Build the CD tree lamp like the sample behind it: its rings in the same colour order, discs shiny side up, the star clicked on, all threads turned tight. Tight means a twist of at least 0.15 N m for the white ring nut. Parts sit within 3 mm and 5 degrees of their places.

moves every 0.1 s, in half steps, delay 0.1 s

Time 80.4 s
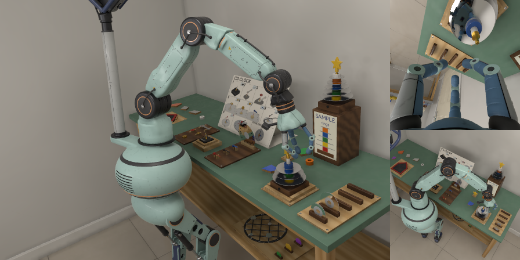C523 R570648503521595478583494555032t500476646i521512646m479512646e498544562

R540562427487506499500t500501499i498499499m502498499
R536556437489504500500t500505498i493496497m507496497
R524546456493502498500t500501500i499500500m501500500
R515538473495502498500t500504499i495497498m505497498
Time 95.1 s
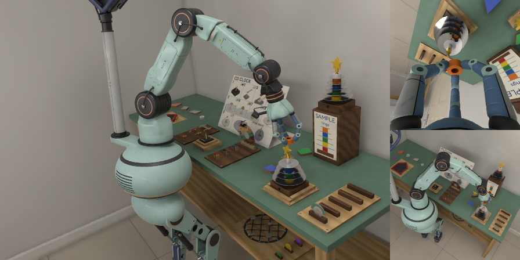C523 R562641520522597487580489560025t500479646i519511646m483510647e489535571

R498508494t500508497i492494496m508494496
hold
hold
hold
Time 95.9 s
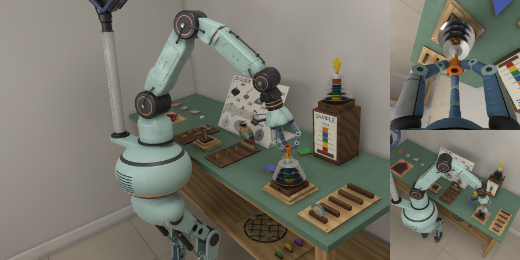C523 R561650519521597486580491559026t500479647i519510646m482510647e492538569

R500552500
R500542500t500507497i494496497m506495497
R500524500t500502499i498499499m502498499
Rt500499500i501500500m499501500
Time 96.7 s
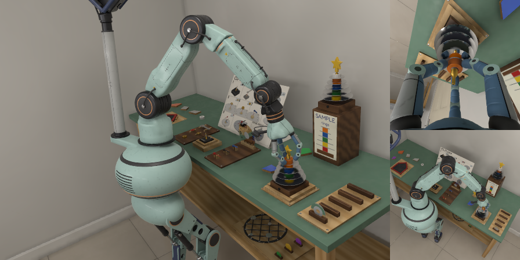C523 R561659519521597486580491559034t500474647i522512646m479512647e496541567

Rt500498500m497501500
hold
hold
R500480500
R499458498
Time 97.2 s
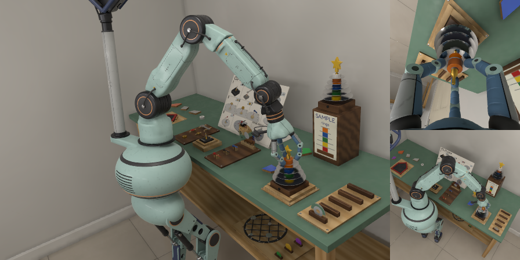C523 R561658519521597487580491559041t500471647i524514646m475514647e496541567

R501438491
R504432477497502499500t500506500i496497501m505497500
R511458444494506500500
R514496415489506500500t500506500i496497500m505497500
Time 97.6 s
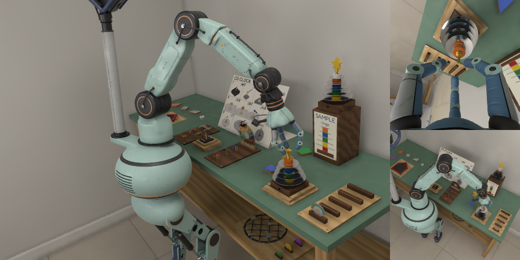C523 R562645513521596484581492558034t500475647i522513647m478512647e492538567

R516534404487506501500t500503499i496498499m504498499
R516556408487508501500t500501500i498499500m502499500
R517566410489508498500i499499500
R516568413489506498500
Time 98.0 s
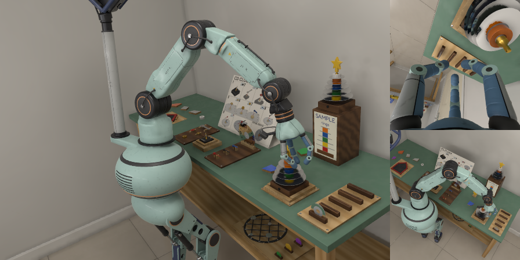C523 R566655492520595475584497554028t500478647i519511647m481511647e499549556

R514562420489506498500
R512556431489506500500
R510546453
R509538473496500500500
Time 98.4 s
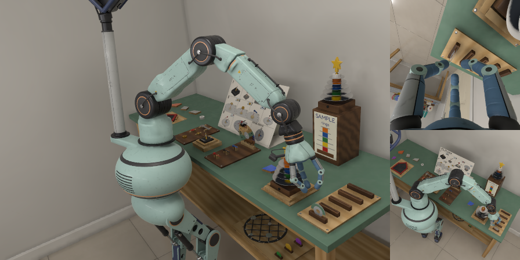C523 R568667477518593469586500551028t500478647i519511647m481511647e504561547

R505522490
hold
hold
R500500500
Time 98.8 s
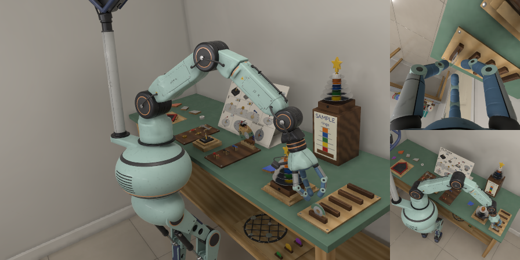C523 R569670476519593468586501551028t500478647i519511647m481511647e505563546

R502504499
R506516493499502498500
R511530489
R510538487
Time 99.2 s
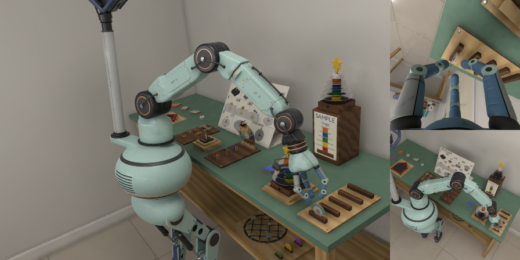C523 R570672475519592467586500551028t500478647i519511647m481511647e506564545

R508534486
R503520490
R501506497
hold
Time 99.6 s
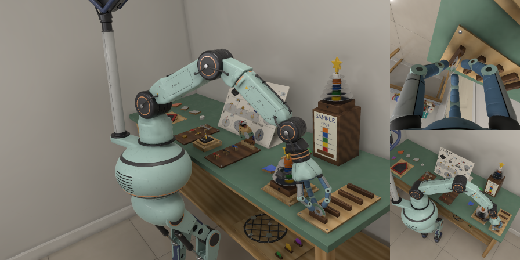C523 R571678473519592467586500551028t500478647i519511647m481511647e508570542

Rt500506500i495497500m505497500
hold
Rt500506500i495497500m505497500
Rt500506500i495497500m506497500
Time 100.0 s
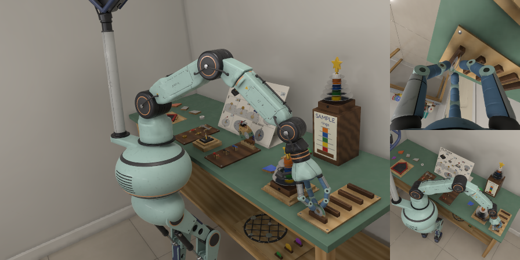C523 R571678473519592467586500551019t500483647i516509647m485508647e508570542

Rt500506500i495497500m505497500
Rt500506500i495497500m506497500
Rt500506499i494497499m506497499
Rt500506499i494497499m506497499
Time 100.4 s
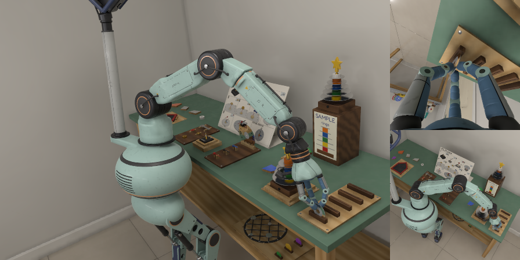C523 R571678473519592467586500551005t500490647i510505647m491505647e508570542

Rt500501499i497498499m505497499
Rt500505497i494496496m506495496
Rt500510494i489493492m512492491
Rt500514492i485491489m516490488
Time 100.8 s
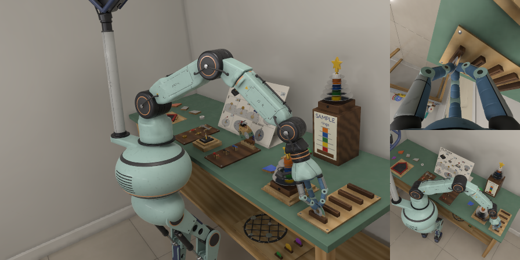C523 R571678473519592467586500551000t500491646i507504646m494504646e508570542

Ri485491490
Rt500513493
Rm514491490
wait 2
R500478500
R499454503498498501500
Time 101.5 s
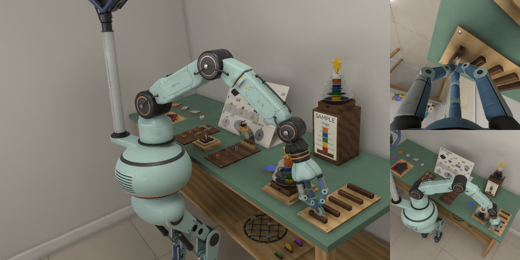C523 R571677473519592467586500551000t500492646i506504645m495504646e507569543

R499442513490494508500
R500438528483490517500
R502436540475484525500
R501436547469482531500
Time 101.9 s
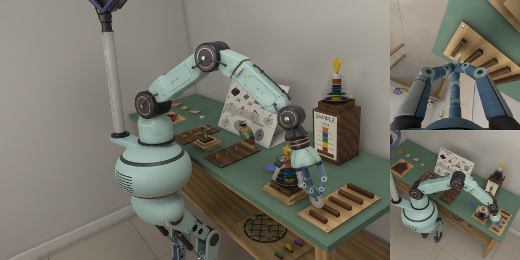C523 R571665477514591460583512555000t500492646i506504645m495504646e507560551

R500434551464480533500
R499436552464480533500
R500442556464480533500
R501450558465480533500
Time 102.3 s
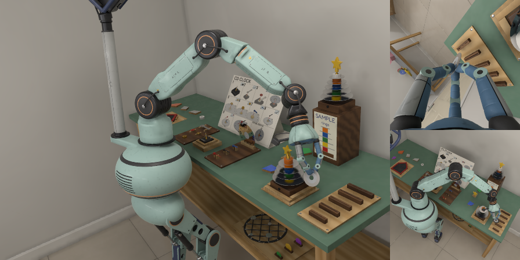C523 R570652486502581441569541560000t500492646i506504645m495504646e507554562

R499460565465480533500
R499472569465482533500
R498480574464482533500t500512494m515490489
R498490578464480533500
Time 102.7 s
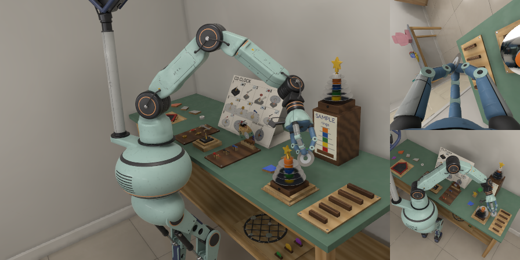C523 R570643499495563422546570554000t500492646i506504645m495504646e509551575

R497498581465480533500
R498504582465480531500
R496508574467482530500
R497512559471484526500
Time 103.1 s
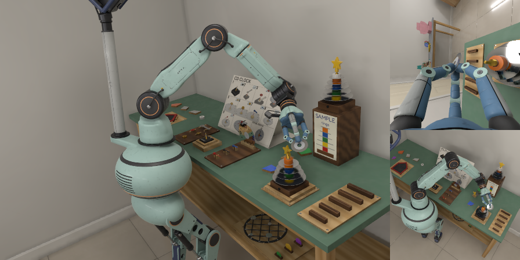C523 R569641518497535407516592535000t500492646i506504645m495504646e514556590

R497520536478488521500
R498524516484492515500
R500516504492496507500
R500506500
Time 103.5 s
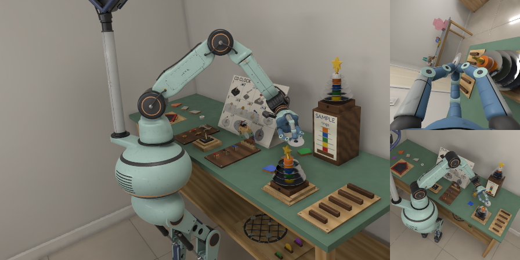C523 R568644525501521402500598521000t500492646i506504645m495504646e517561594

hold
hold
R480510499
R461522500
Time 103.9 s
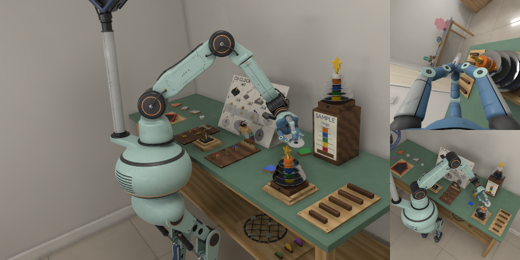C523 R568645525501521402500598521000t500492646i506504645m495504646e518561594

R460534501
R470542501
R485544499
R496540500t500509495i489493493m511492492
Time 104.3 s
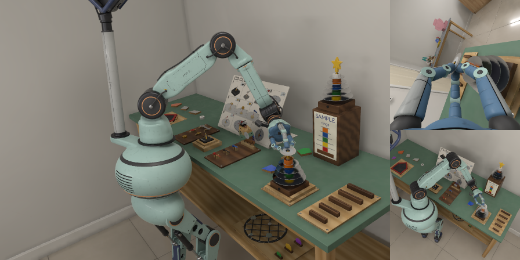C523 R560654524501521402500598521000t500492646i506504645m495504646e519564594

R500526500t500503499i496498498m504497498
Rt500499500i501500500m499501500
Rt500497500i503501500m497502500
Rt500496499i504502499m496502499
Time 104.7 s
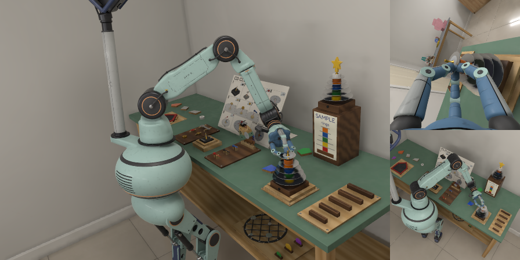C523 R560657524501521402500598521002t500490647i507505646m493504647e521567594

Rm497502500
hold
Ri502501501m497501501
hold
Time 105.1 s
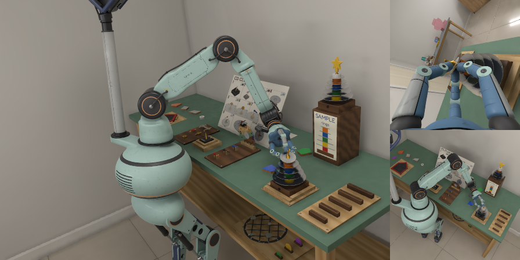C523 R560657524501521402500598521009t500486646i510506645m490506646e521567594

Ri502501501
Rt500499501
hold
hold
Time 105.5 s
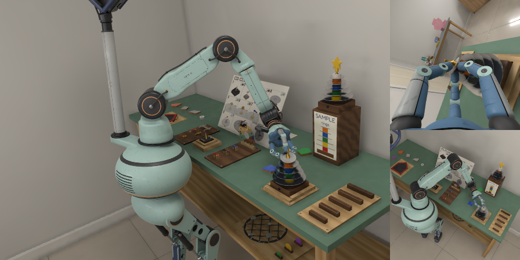C523 R560657524501521402500598521012t500486647i512507646m488507647e521567594

hold
R499506520
R498510539
R487506556502500499500
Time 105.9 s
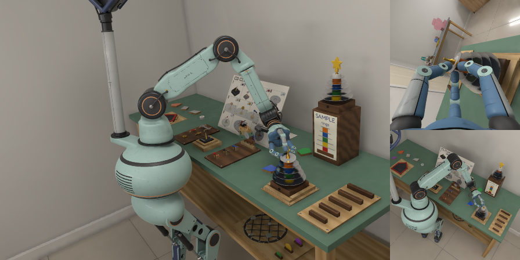C523 R560658529501521402500598521012t500485647i512507646m488507647e521567596

R473500568507500497500
R454496580514502497500
R439494592518502495500
R433494599518502495500
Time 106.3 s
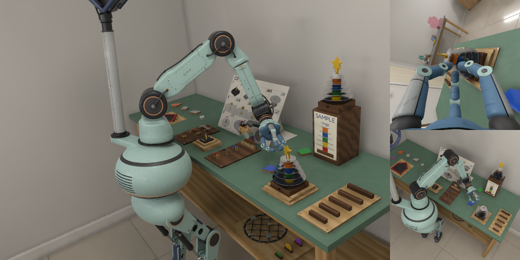C523 R553658543502527404502596527012t500485647i512507646m488507647e517563604

R430494602519502495500
R433494605521500494500
R435496604522498496500
R437498608521496498500
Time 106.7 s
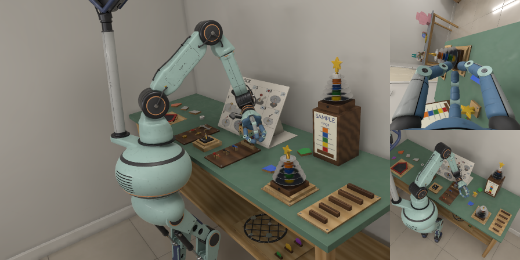C523 R538657565504541409506591541012t500485647i512507646m488507647e506552616

R439498609521494498500
R440500611523492498500
R444502610523490498500
R446502611523488500500
